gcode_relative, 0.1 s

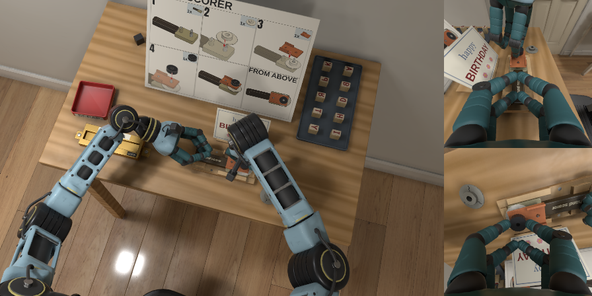R 569 -19 862, 13 -2 -99, 15 99 0, 22, tips 19 -19 131, 19 19 131, -19 6 127, -19 -6 127. L 541 93 855, 9 -88 -47, -99 -10 0, 0, tips 19 5 131, 19 -8 130, -19 -7 130, -19 6 130. Base. Camera 177 -91 1964, 33 12 -94, 35 -94 0

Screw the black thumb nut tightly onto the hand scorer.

T1 G91 G1 X0.7 Y0.3 Z1.1 A0.0 B0.0 C0.0 S23.6
T1 M100 (thumb) 0.0 -1.1 0.0
T1 M100 (index) 0.0 3.2 0.0
T1 M100 (middle) 0.0 3.2 0.1
T1 M100 (ring) 0.0 -1.2 0.2
T2 G91 G1 X0.0 Y0.0 Z0.0 A0.0 B0.0 C0.0 S0.5
